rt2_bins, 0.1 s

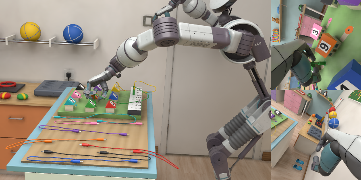R 522 -457 402, 0 1 -100, 100 0 0, 8, tips 24 38 133, 27 78 136, 8 54 93. L 836 314 75, -4 61 -79, -100 -7 0, 13, tips 24 -35 133, 26 -82 135, 8 -55 91. Base. Camera 456 2134 688, 8 -96 -28, -99 -10 5

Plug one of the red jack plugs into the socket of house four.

0 128 128 128 128 128 128 238 128 128 128 128 128 128 128 128 128 128 126 136 128 128 128 232 128 127 128 128 130 128 128 129 129 128 128 128
